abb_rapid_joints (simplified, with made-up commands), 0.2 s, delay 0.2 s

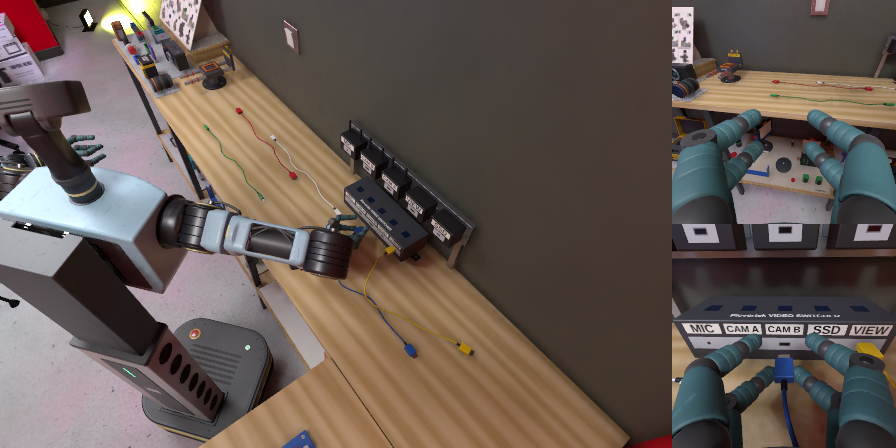R joints 32 98 -93 128 145 80 48, 366 -517 908, 76 -61 -22, -63 -78 0, 40, tips 19 -28 131, 19 28 131, -19 15 130, -19 -15 130. L joints 46 119 -88 126 44 36 120, 403 366 1015, 83 -52 -21, -53 -85 0, 43, tips 19 30 131, 19 -30 131, -19 -30 131, -19 29 131. Torso joints 702. Base. Camera -351 -633 1852, 60 15 -79, 24 -97 0
T_ROB_R: MoveAbsJ [31.8,97.9,-93.1,128.2,144.8,80.0,48.4], v10, fine, tool0;
T_ROB_R: g_MoveTo 40.3;
T_ROB_R: Set_thumb [18.6,-28.5,131.2];
T_ROB_R: Set_index [18.6,28.1,131.4];
T_ROB_R: Set_middle [-18.6,14.9,129.7];
T_ROB_R: Set_ring [-18.6,-15.0,129.7];
T_ROB_L: MoveAbsJ [46.4,118.9,-88.1,125.9,44.0,35.6,119.8], v10, fine, tool0;
T_ROB_L: g_MoveTo 43.2;
T_ROB_L: Set_thumb [18.6,29.9,131.3];
T_ROB_L: Set_index [18.6,-29.5,131.2];
T_ROB_L: Set_middle [-18.6,-29.5,131.2];
T_ROB_L: Set_ring [-18.6,29.4,131.2];
Set_torso [702.4];
Set_base [0.0,0.0,0.0];

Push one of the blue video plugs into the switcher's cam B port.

T_ROB_R: MoveAbsJ [32.7,96.3,-91.9,125.4,147.0,79.0,47.9], v60, fine, tool0;
T_ROB_R: g_MoveTo 40.6;
T_ROB_R: Set_index [18.6,28.4,131.5];
T_ROB_R: Set_middle [-18.6,-28.3,97.6];
T_ROB_R: Set_ring [-18.6,28.1,97.5];
T_ROB_L: g_MoveTo 43.5;
T_ROB_L: Set_thumb [18.6,29.6,131.4];
T_ROB_L: Set_index [18.6,-29.9,131.2];
T_ROB_L: Set_middle [-18.6,-29.9,131.2];
T_ROB_L: Set_ring [-18.6,29.8,131.2];
Set_base [0.1,-0.1,0.0];
